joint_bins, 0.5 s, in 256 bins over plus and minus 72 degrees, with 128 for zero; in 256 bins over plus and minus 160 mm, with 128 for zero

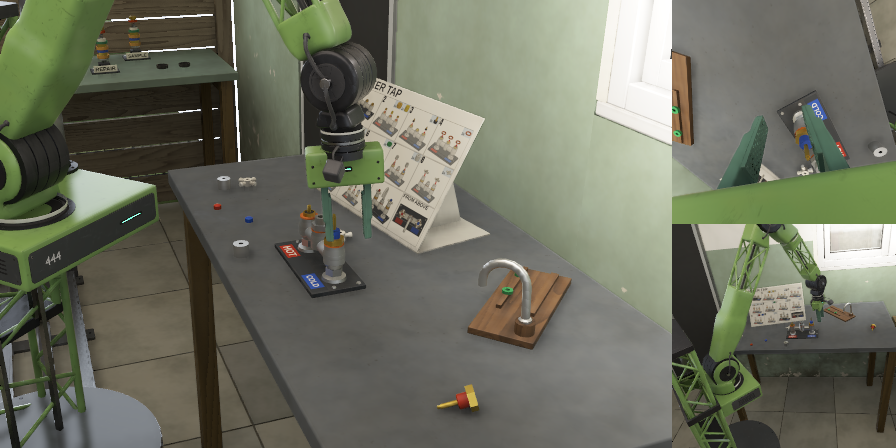R joints -3 28 122 -4 25 65, 714 27 106, 8 -2 -100, -85 -53 -6, 45. Torso joints 563. Base. Camera 1212 -976 616, -42 81 -40, 89 46 0

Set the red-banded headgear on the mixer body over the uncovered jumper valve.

135 133 123 131 117 84 111 128 128 128 128
